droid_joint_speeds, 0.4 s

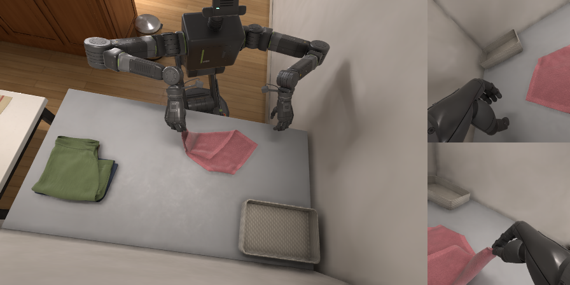R joints 144 63 -114 128 -110 75 -86, 487 -242 217, 23 17 -96, 91 -38 15, 0, tips 17 44 125, 22 52 126, 8 50 126, -12 47 122, -27 49 110. L joints 115 53 -89 113 72 -80 60, 526 200 173, 0 0 -100, -100 4 0, 45, tips 15 -17 124, 21 -77 125, 4 -77 125, -12 -77 122, -27 -80 109. Torso joints 187. Base. Camera 873 -311 1039, -33 20 -92, 25 96 12

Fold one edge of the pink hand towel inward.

[-0.11, 0.28, -0.11, 0.03, -0.07, -0.18, -0.13, 1.00, 0.000, 0.000, 0.000, 0.000, 0.000, 0.000, 0.000, 0.000, 0.000, 0.000, 0.000, 0.000, 0.000, 0.000, 0.000, 0.05, -0.08, -0.06, 0.02, 0.02, 0.05, 0.06, 0.53, 0.000, 0.000, 0.000, 0.000, 0.000, 0.000, 0.000, 0.000, 0.000, 0.000, 0.000, 0.000, 0.000, 0.000, 0.000, 0.000, 0.000, 0.000, 0.000]
